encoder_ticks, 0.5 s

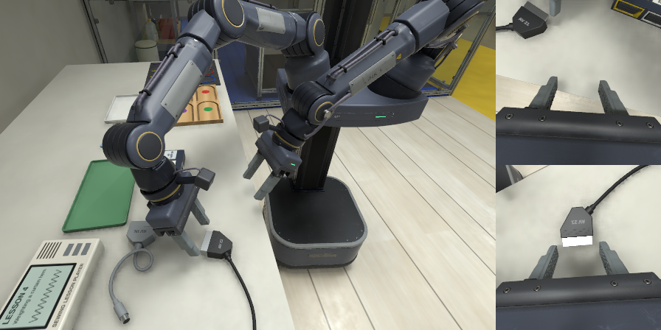R joints 38 62 12 41 -9 74 -110, 574 -475 838, 6 34 -94, 98 -19 0, 63. L joints -40 83 18 59 -35 28 -4, 450 -356 855, 16 -51 -85, -95 -31 0, 63. Torso joints 532. Camera 890 -399 1284, -76 5 -64, 4 100 2
2483,2756,2187,2519,1941,2889,792,63,1593,2987,2252,2719,1655,2370,1999,63,532

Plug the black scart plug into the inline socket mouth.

2484,2768,2184,2544,1938,2849,795,23,1593,2987,2252,2719,1655,2370,1999,63,532
